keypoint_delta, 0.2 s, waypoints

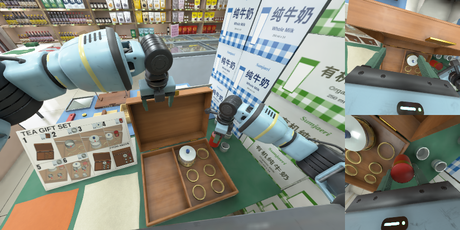R 236 496 374, 0 100 1, 46 -1 89, 53. L -57 282 366, -7 96 28, 97 0 26, 85. Base. Head -6 42. Camera 631, 0 67 74, 100 0 0

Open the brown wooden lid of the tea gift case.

R445528468498499506498501494 L439548446502504488502504488 B500500500 E497501
